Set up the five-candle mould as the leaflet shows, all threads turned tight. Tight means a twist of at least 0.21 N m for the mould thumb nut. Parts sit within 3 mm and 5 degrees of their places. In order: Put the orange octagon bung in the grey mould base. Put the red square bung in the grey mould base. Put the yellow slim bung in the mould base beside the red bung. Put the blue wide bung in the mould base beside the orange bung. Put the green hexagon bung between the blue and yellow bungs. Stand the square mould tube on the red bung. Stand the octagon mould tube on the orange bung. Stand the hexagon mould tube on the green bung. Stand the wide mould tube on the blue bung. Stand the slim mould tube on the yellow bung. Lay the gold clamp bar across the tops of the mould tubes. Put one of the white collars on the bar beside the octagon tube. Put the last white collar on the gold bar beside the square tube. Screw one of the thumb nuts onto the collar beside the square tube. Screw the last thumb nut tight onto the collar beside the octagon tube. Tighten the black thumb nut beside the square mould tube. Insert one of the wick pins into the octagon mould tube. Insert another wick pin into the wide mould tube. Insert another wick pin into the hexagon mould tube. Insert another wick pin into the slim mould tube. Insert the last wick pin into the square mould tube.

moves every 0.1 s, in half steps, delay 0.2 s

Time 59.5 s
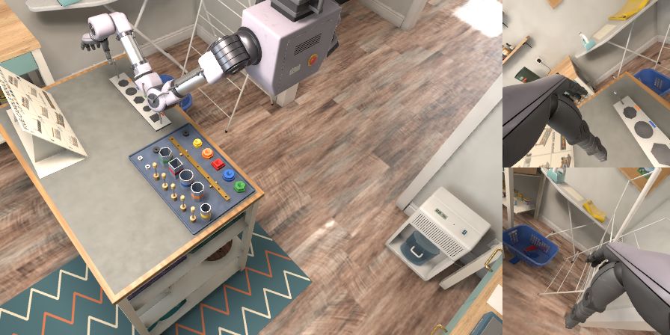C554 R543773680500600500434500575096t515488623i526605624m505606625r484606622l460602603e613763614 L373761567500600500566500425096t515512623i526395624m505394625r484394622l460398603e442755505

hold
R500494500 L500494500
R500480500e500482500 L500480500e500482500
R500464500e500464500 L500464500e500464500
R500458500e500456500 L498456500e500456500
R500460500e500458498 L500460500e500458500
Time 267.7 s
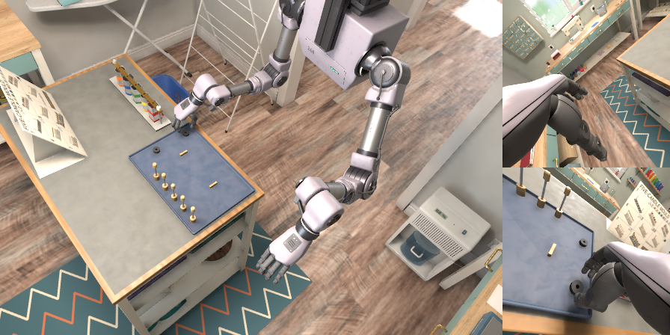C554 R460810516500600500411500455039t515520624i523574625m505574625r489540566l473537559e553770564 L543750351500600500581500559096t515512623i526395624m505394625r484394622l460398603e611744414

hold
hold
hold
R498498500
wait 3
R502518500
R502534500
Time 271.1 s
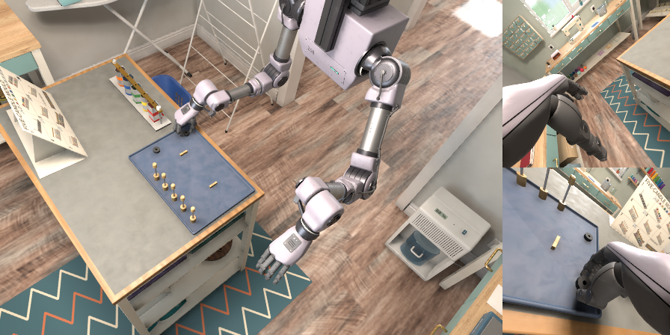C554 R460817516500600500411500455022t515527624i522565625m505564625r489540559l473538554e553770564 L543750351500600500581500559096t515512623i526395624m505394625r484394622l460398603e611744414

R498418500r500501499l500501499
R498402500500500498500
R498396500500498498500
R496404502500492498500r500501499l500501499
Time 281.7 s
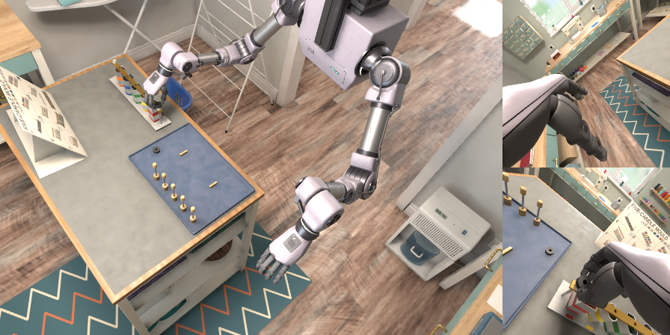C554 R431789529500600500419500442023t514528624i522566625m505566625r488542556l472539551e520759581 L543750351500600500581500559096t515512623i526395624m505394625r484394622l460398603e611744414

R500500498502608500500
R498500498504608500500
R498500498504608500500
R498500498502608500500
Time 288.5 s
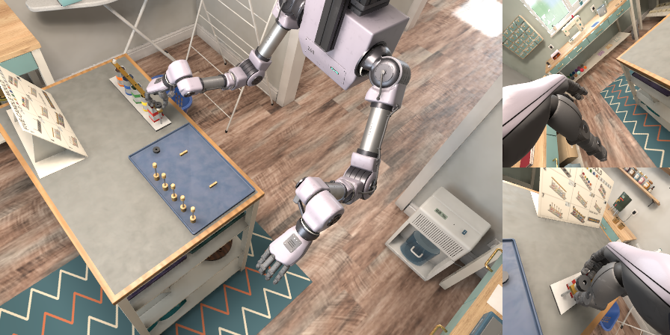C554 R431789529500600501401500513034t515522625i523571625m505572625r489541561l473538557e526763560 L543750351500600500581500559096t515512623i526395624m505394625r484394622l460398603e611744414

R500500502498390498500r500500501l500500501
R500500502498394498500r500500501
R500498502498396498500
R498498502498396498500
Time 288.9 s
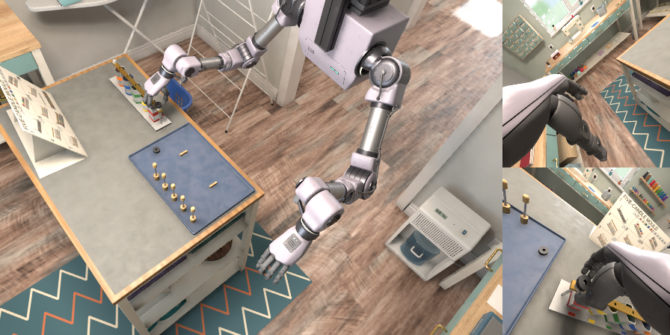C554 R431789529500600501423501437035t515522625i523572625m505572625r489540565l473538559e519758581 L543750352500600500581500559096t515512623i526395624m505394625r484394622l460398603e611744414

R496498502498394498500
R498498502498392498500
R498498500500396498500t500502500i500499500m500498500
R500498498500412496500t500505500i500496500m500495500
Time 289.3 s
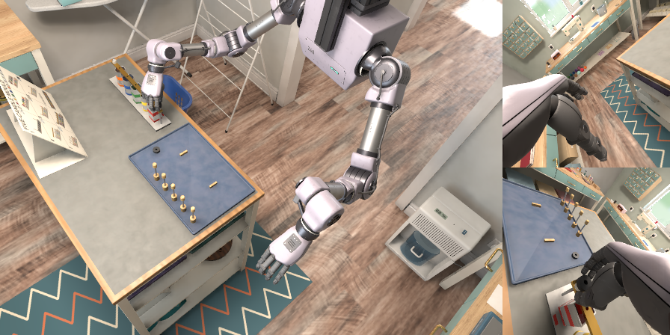C554 R431789529499600501492501400035t515522625i523572625m505572625r489540566l473538559e505748582 L543750351500600500581500559096t515512623i526395624m505394625r484394622l460398603e611744414

R500496498500432496500t500505500m500495500
R502498500502462498500t500505500i500496500m500495500
R502498500502486498500t500504500i500496500m500496500
Rt499500500i500496500m500499500
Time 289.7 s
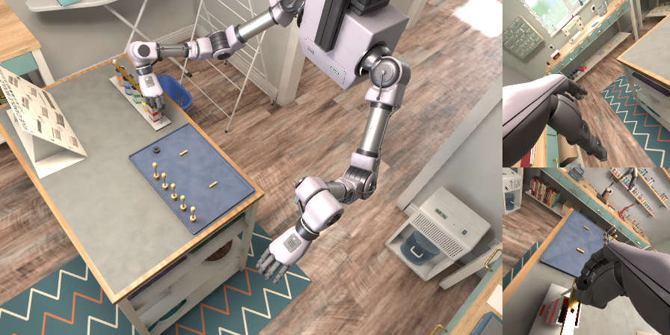C554 R431789529499600499555500417027t515526625i522569625m505568625r489540566l473538559e493739565 L543750351500600500581500559096t515512623i526395624m505394625r484394622l460398603e611744414

Rt500504499i500499500m500498499
Rt501510497i500497499m500495498r500500498l500500498
Rt502514496i500496498m500494497r500500497
R500500500500516500500t501512497i500495499m500494498r500500497l500500497
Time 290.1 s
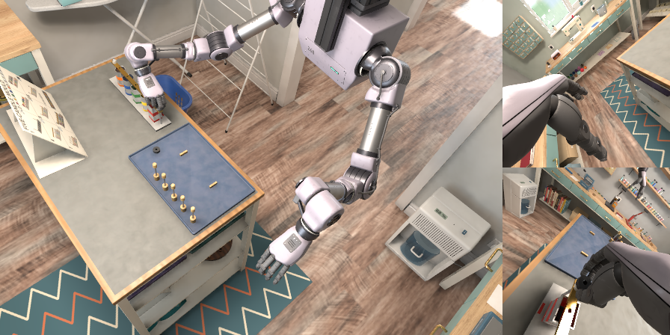C554 R431789529500600500561500420024t515527625i522567626m505566625r489540566l473538559e491737562 L543750351500600500581500559096t515512623i526395624m505394625r484394622l460398603e611744414

R502500500500540500500t501513497i500495499m500493498r500500497
R502500500500568500500t501511497m500494498r500500497l500500498
R500500500500592500500t502510497i500496499r500500497l500500498
R502500500500604500500t502511497r500500497l500500498
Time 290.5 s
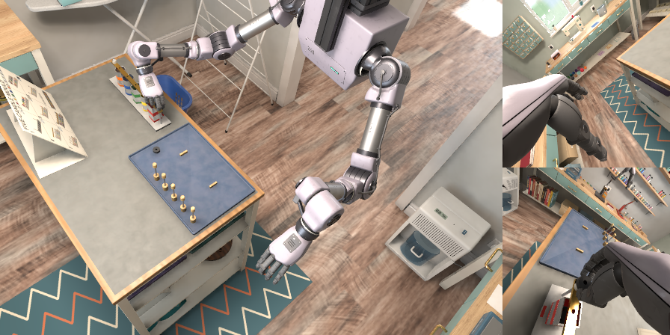C554 R431789529500600501543501410022t514529624i522567625m505566625r489540562l473538556e494740567 L543750351500600500581500559096t515512623i526395624m505394625r484394622l460398603e611744414

R502500500498606502500t502513497i500495499m500493498r500501497l500501498
R502500498498608502500i500494498m500493497r500501497l500501498
R502500498498610502500t502513496l500501498
R502500498498608502500r500501499l500501498
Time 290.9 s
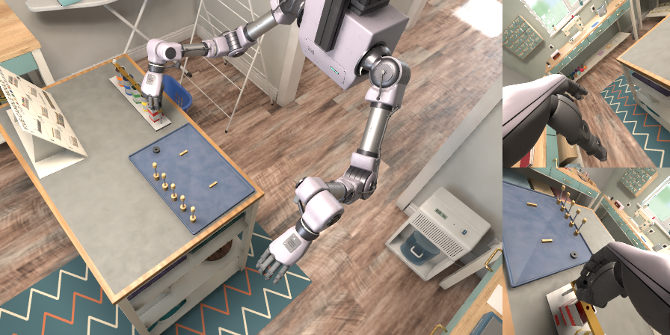C554 R431789529500600501467501405022t515529624i522567625m505566625r488541558l473538554e507750584 L543750351500600500581500559096t515512623i526395624m505394625r484394622l460398603e611744414

R500500498500606502500
R500500498500608500500
R500498498500610500500r500501499l500501499
R498500498502608500500
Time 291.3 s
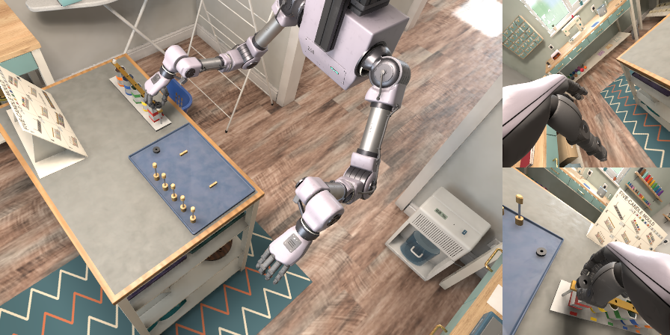C554 R431789529501600499405500468022t515529624i522567625m505566625r488542556l472539551e524762574 L543750351500600500581500559096t515512623i526395624m505394625r484394622l460398603e611744414

R498500498504608500500
R498498498504610500500
R498498498502608500500
R498500498502608500500
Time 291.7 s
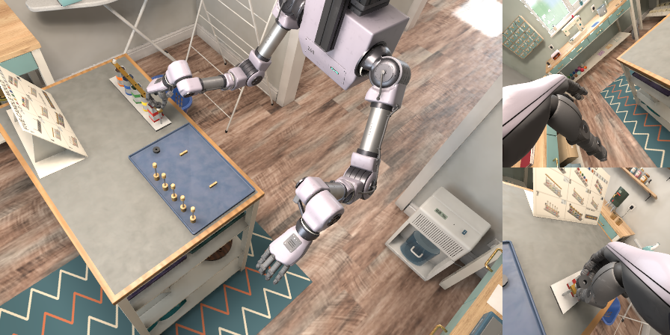C554 R431789528501600499408501538022t515529624i522567625m505566625r488543556l472540551e525763557 L543750351500600500581500559096t515512623i526395624m505394625r484394622l460398603e611744414

R498500498504608500500
R498498500504598500500t501507499i500497500m500496499
R500498500502580498500t501500500i500501500m500499500
R500498500500554498500m500501500
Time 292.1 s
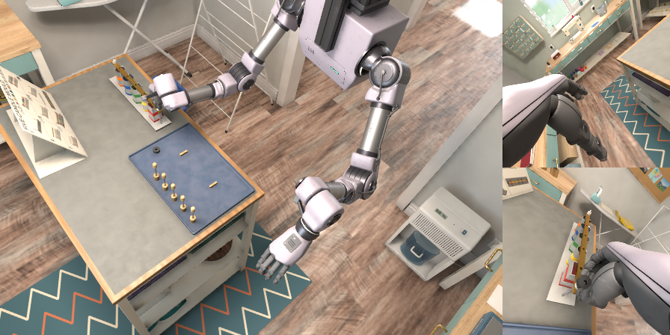C554 R431789528500600500464500593022t515529624i522566625m505566625r488543556l472540551e516754539 L543750351500600500581500559096t515512623i526395624m505394625r484394622l460398603e611744414

Rt500499500i500501500
R500500500502488500500i500501500m500501500
R500500500502460500500t500499500i500501500
R502500500500436500500t500497500i500503500m500503500
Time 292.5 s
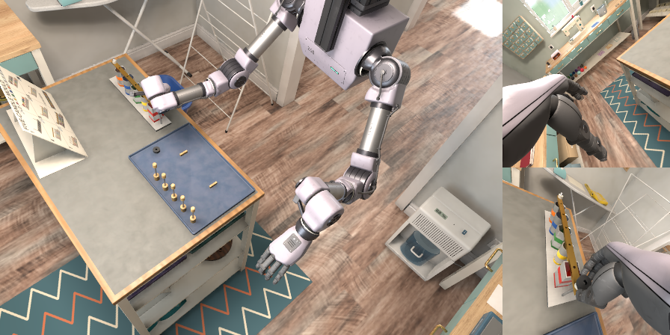C554 R431789528500600500493500600026t515527624i522568625m505568625r488543556l472540551e508746534 L543750351500600500581500559096t515512623i526395624m505394625r484394622l460398603e611744414

R502500500498412500500i500502500
R502500500500400500500i500500499
R502500500500394500500t500498500i500501500m500502500r500498504l500498504
R500500502500394500500r500499505l500499504
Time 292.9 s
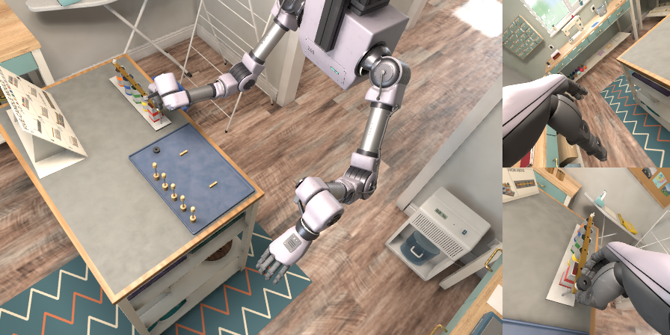C554 R431789528500600500442501582031t515524624i523570625m505570625r488543556l472540551e517755540 L543750351500600500581500559096t515512623i526395624m505394625r484394622l460398603e611744414

R500500502500394502500r500499505l500499505
R500500502498394502500t500499500r500499506l500499505
R502500500498392500500r500499505
R500498500498394498500l500499503
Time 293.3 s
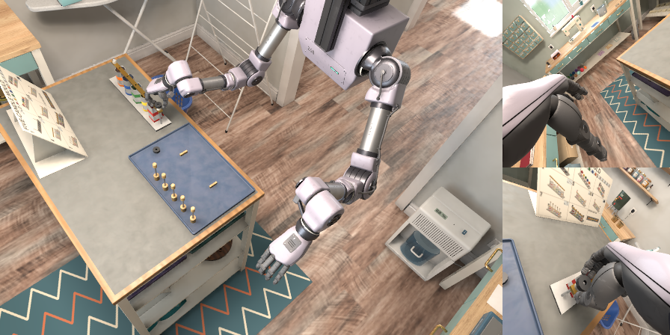C554 R431789528500600501401500514034t515523624i523571625m505572625r488541561l473539556e526763556 L543750351500600500581500559096t515512623i526395624m505394625r484394622l460398603e611744414

R500500502498394498500r500500502
R498500502498394500500
R500500502498394498500
R498498502498396498500
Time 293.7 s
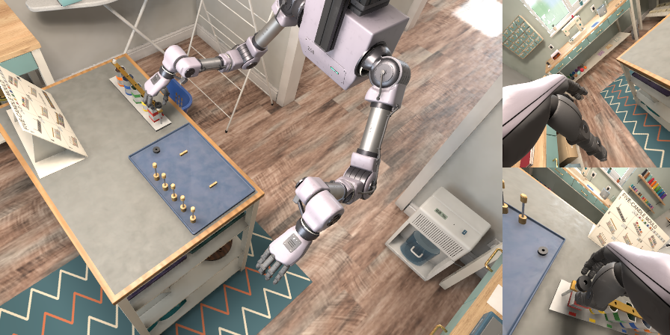C554 R432789529500600502421501438034t515522624i523571625m505572625r489540566l473537559e521760579 L543750351500600500581500559096t515512623i526395624m505394625r484394622l460398603e611744414

R498498502498394498500
R498498502498394496500
R498498502498394496500
R498496500498404498500t500503500i500498500m500497500
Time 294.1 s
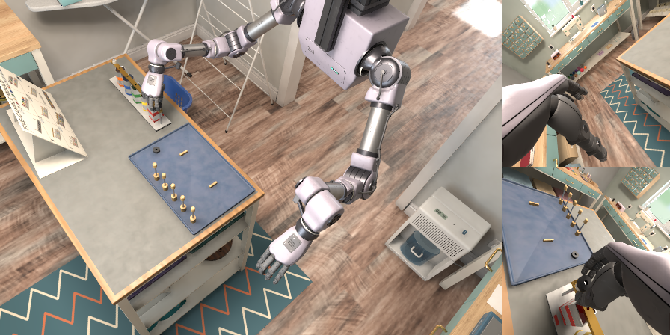C554 R431790529499600501490501401034t515522624i523571625m505572625r489540566l473537560e508750584 L543750351500600500581500559096t515512623i526395624m505394625r484394622l460398603e611744414

R500496498500420498500t500505500i500497500m500495500
R500498498500446498500i500497500m500495500
R502498500502476498500t500504500i500497500m500495500
R502498500502494498500t500504500i500497500m500496500
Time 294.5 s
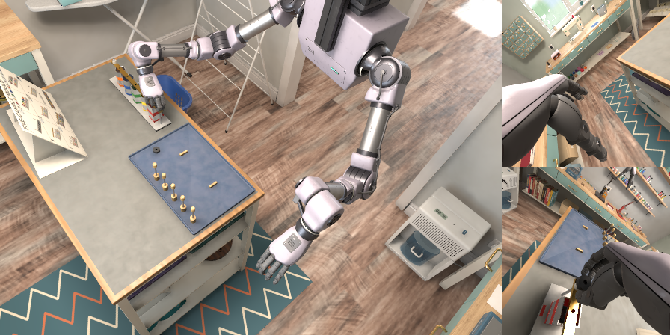C554 R431789529499600499553500415028t515526624i522569625m505568625r489540566l473537560e494740568 L543750351500600500581500559096t515512623i526395624m505394625r484394622l460398603e611744414

Rt500499500i500497500m500499500
R500500500i500496501m500501500
Rt501506499i500499500m500497499r500500499
R500500502500516500500t501512498i500497499m500494498r500500497l500500498
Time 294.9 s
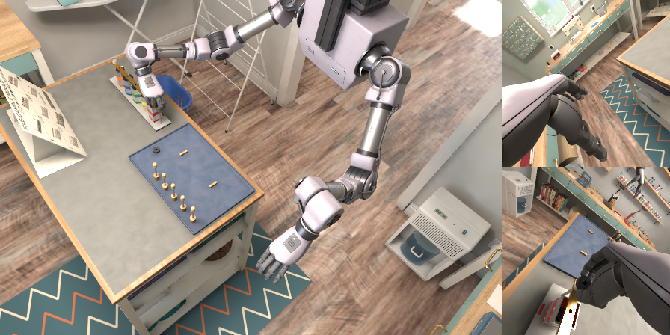C554 R431789529500600500558500419025t515526625i522567625m505566626r489540566l473537560e492738564 L543750351500600500581500559096t515512623i526395624m505394625r484394622l460398603e611744414

R500500500500540500500
R500500500500568500500t501511497i500495498m500494498r500500497l500500497
R502502500500590500500t502512497i500494498m500493497r500500497
R502500500500602500500t502513496m500492497l500500498
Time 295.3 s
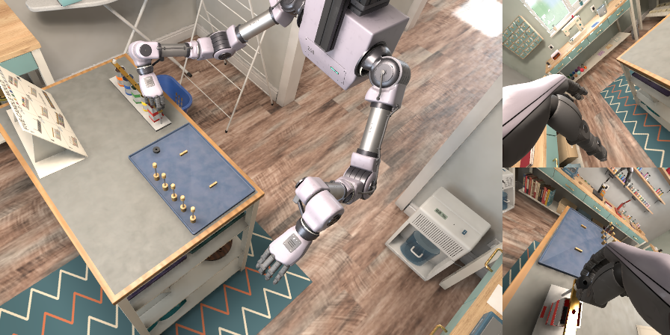C554 R431789529500600500540501408023t514528624i522566625m505565625r489540563l473537558e494741568 L543750351500600500581500559096t515512623i526395624m505394625r484394622l460398603e611744414

R502500500498608500500t502514496i499493498r500500497l500500498
R502500500498608500500l500500498
R502500498500608502500m500491497r500501497l500501498
R500500498500606502500r500501497l500501498
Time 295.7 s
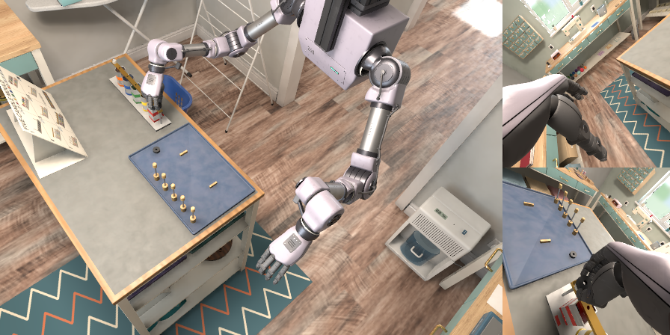C554 R431789529501600501465501407022t514529624i522566625m505565625r489540560l473537555e508750584 L543750351500600500581500559096t515512623i526395624m505394625r484394622l460398603e611744414

R500500498500606502500
R500500498500606500500r500501498l500501498
R500500498502606500500
R500500498504606500500
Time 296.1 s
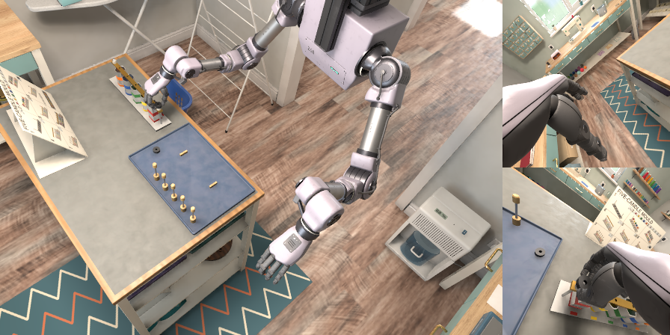C554 R431789529501600499405500470022t514529624i522566625m505565625r488542556l473539552e524762573 L543750351500600500581500559096t515512623i526395624m505394625r484394622l460398603e611744414

R500500498504610500500
R500500498502606500500r500501500l500501499
R500500498502606500500
R500500498504608498500
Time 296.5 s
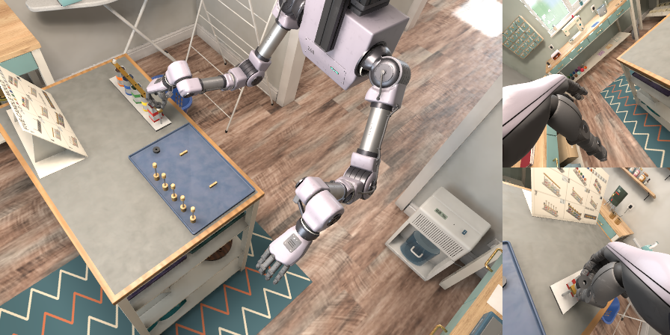C554 R431789528500600499408501539022t515528624i522566625m505565625r488542556l472539551e525763556 L543750351500600500581500559096t515512623i526395624m505394625r484394622l460398603e611744414

R500500498504606498500
R500500498502600498500t501507499i500497500m500496499
R500500500502580498500t501500500i500501500m500500501
R500498500502552498500t500499500m500501500
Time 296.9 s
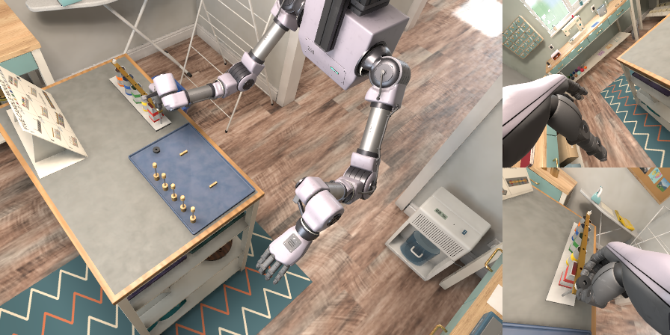C554 R431789528500600499464501593022t515528624i522566625m505565625r488543556l472540550e516754540 L543750351500600500581500559096t515512623i526395624m505394625r484394622l460398603e611744414

Ri500501500
R502500498500490498500t501500500i500501500m500501499
R502502498500462500500t501499500i500501500
R502502500500436500500t500496500i500505500m500504500
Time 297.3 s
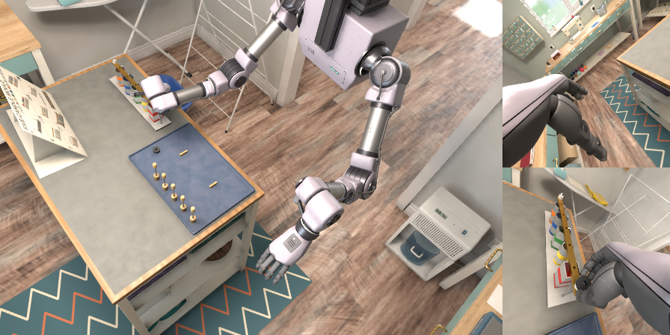C554 R431789528500600500493500600026t514526624i522568625m505567626r488543556l472540550e508746534 L543750351500600500581500559096t515512623i526395624m505394625r484394622l460398603e611744414

R502500500500412500500i500504500m500504500
R500500500500398500500i500502500m500504500l500500501
R502500502500394500500r500498504l500499504
R500500502500398500500r500499505l501497505
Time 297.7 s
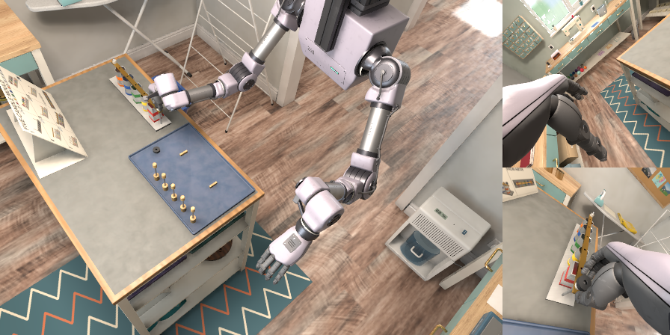C554 R431789528501600500442501582034t515523624i523572625m505571625r488543556l472540551e516755540 L543750351500600500581500559096t515512623i526395624m505394625r484394622l460398603e611744414

R500500500500398502500r500499505l501498506
R502500500498396502500r500499505l500499505
R502500502498396500500r500499505
R500500502498396498500r500499504
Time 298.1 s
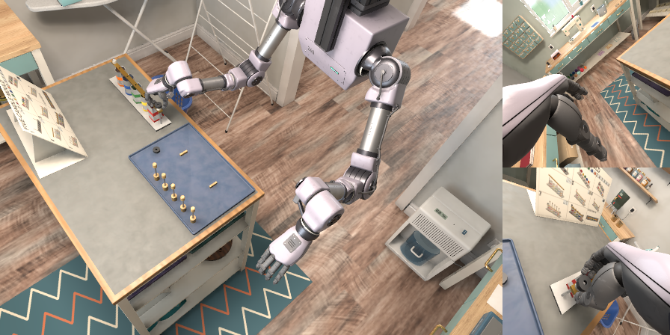C554 R431789528500600501401500517035t515522624i523572625m505572625r488542561l473537557e526763556 L543750351500600500581500559096t515512623i526395624m505394625r484394622l460398603e611744414

R500498500498394498500
R500498502498394498500
R500500502498394498500
R498500502498394498500
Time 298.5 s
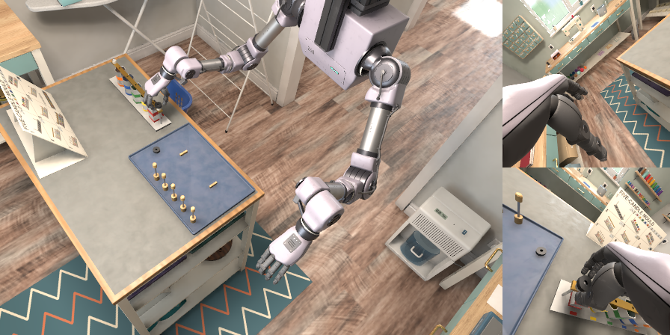C554 R432789528500600502419501442035t515522624i523572625m505572625r489540566l473538559e522760577 L543750351500600500581500559096t515512623i526395624m505394625r484394622l460398603e611744414

R498498502498396498500
R498498502498394498500
R496498502498394496500
R498498500498406496500t500504500i500498500m500496500
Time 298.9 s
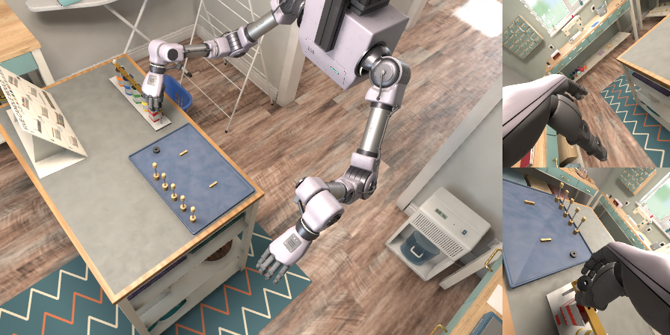C554 R432790529499600502486501401035t515522624i523572625m505572625r489540566l473538559e509751584 L543750351500600500581500559096t515512623i526395624m505394625r484394622l460398603e611744414

R500496498498422496500t500505500i500496500m500495500
R502496498500446498500t500505500m500495500
R502496498502476498500t500505500i500496500m500495500
R502500500t500499500i500496500m500496500
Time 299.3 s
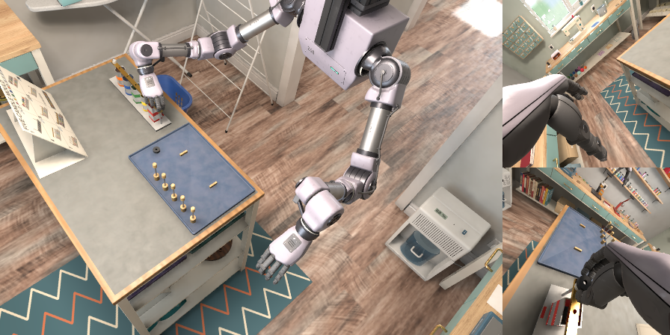C554 R431789529499600499552500414027t515526625i522568625m505568625r489540566l473538559e493740566 L543750351500600500581500559096t515512623i526395624m505394625r484394622l460398603e611744414

Rm500499500
Rt501507499i500499500m500498499
Rt501513497i500498499m500496498r500500497l500500498
Rt501513497
R500502502i500496499m500494498r500500497l500500497
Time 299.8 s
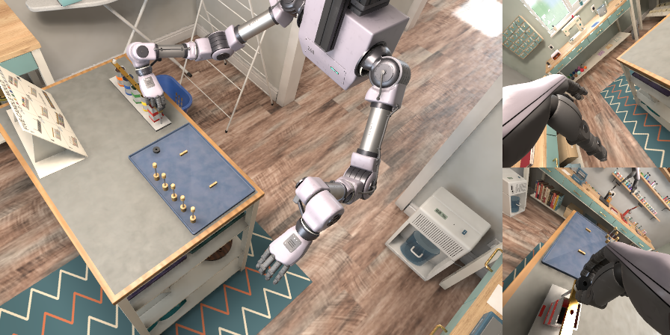C554 R431789529500600500554500416024t515526625i522566625m505565626r489540566l473538559e493739565 L543750351500600500581500559096t515512623i526395624m505394625r484394622l460398603e611744414

Rr500500497
Ri500495499l500500498
Rr500500497l500500498
hold
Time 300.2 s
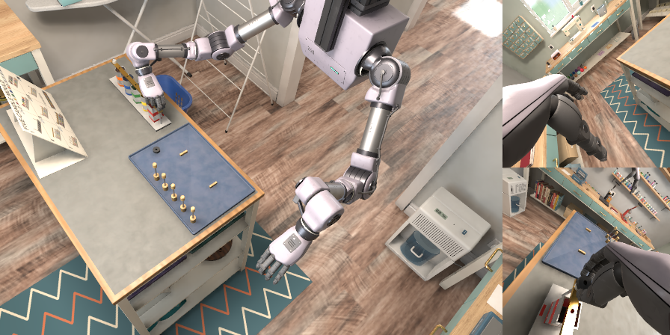C554 R431789529500600500554500416023t514528624i522567625m505566625r489540562l473538556e493739565 L543750351500600500581500559096t515512623i526395624m505394625r484394622l460398603e611744414

R500500500500506500500r500501497l500501498
R500500500500528500500
R500502500500552500500
R500502500500578500500t502511497r500501498l500501498
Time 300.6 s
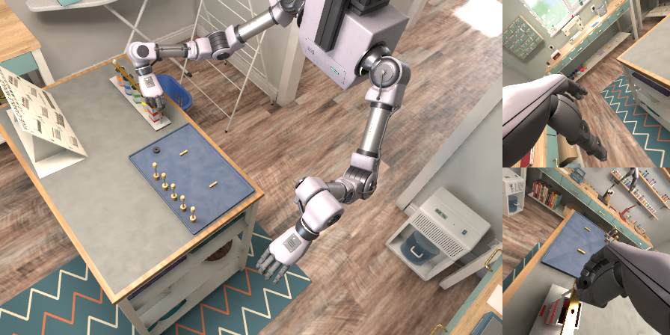C554 R431789529500600500550500413023t514528624i522566625m505566625r488541558l473538553e493739566 L543750351500600500581500559096t515512623i526395624m505394625r484394622l460398603e611744414

R502502500500598500500t502513497i500494499m500493498
R502502500500606502500t501514496m500492497r500501499
R502502500500606502500i499493498r500501500l500501499
R502502500498604500500t501514496
